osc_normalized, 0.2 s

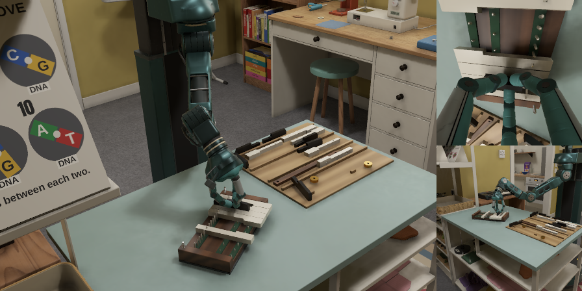R 591 -287 60, 10 13 -99, -100 0 -10, 10, tips 0 -12 151, 9 5 151, -15 9 153. Base. Camera 1479 -984 836, -71 53 -47, 62 78 -6

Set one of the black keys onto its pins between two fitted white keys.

[0.000, -0.001, -0.021, 0.000, 0.000, 0.000, 1.00, 0.000, 0.000, 0.000, 0.000, 0.000, 0.000, 0.000, 0.000, 0.000, 0.000, 0.000, 0.000]
